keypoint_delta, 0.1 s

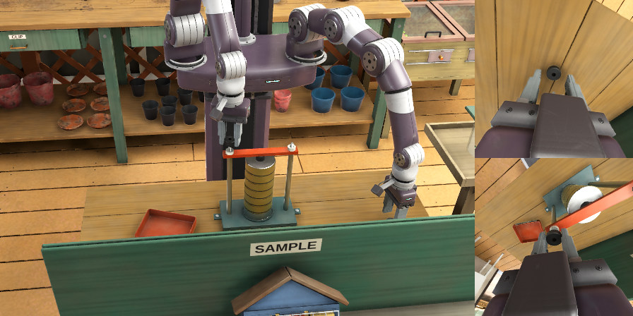R -4 882 1206, 0 100 0, 97 0 -22, 30. L 478 1132 1180, 0 100 0, 29 0 -96, 50. Base. Camera 1168, 1 62 79, 100 -2 0

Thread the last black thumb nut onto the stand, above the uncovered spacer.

R499510497509500497491500501 L500520500500501499500501499 B500500500
